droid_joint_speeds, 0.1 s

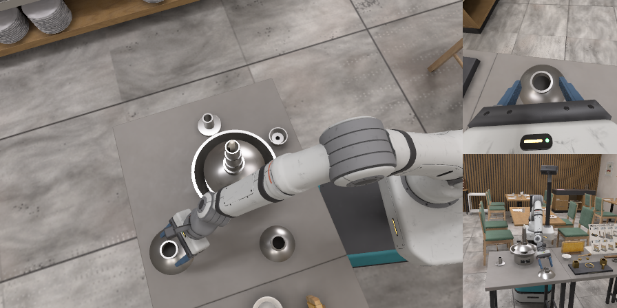R joints -4 51 93 110 16 54, 781 101 62, 62 29 -73, 42 -91 0, 79. Torso joints 489. Camera 590 171 999, 0 -33 -95, -99 11 -4

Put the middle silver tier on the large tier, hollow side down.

[-0.01, 0.15, -0.17, -0.06, -0.01, 0.07, 0.28, 0.000]
